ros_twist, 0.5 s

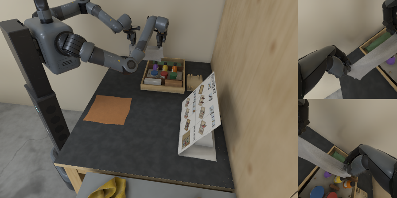R 678 -229 1076, -3 2 -100, 79 62 -1, 0, tips 18 44 121, 24 57 124, 6 54 123, -14 43 56. L 558 -82 1078, 1 -2 -100, -79 -61 1, 0, tips 17 -43 121, 24 -57 124, 6 -55 123, -14 -43 57. Base. Camera -276 -1140 1679, 53 56 -64, 73 -68 1

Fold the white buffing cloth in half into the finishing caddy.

right_twist: {linear: {x: 0.003, y: -0.090, z: 0.003}, angular: {x: 0.00, y: 0.00, z: 0.02}}
right_gripper: {position: 0.000}
right_thumb: {thumb_x: 0.000, thumb_y: 0.000, thumb_z: 0.000}
right_index: {index_x: 0.000, index_y: 0.000, index_z: 0.000}
right_middle: {middle_x: 0.000, middle_y: 0.000, middle_z: 0.000}
right_ring: {ring_x: 0.000, ring_y: 0.000, ring_z: 0.000}
left_twist: {linear: {x: -0.001, y: -0.093, z: 0.003}, angular: {x: 0.00, y: 0.01, z: 0.02}}
left_gripper: {position: 0.000}
left_thumb: {thumb_x: 0.000, thumb_y: 0.000, thumb_z: 0.000}
left_index: {index_x: 0.000, index_y: 0.000, index_z: 0.000}
left_middle: {middle_x: 0.000, middle_y: 0.000, middle_z: 0.000}
left_ring: {ring_x: 0.000, ring_y: 0.000, ring_z: 0.000}
cmd_vel: {linear: {x: 0.000, y: 0.000}, angular: {z: 0.000}}
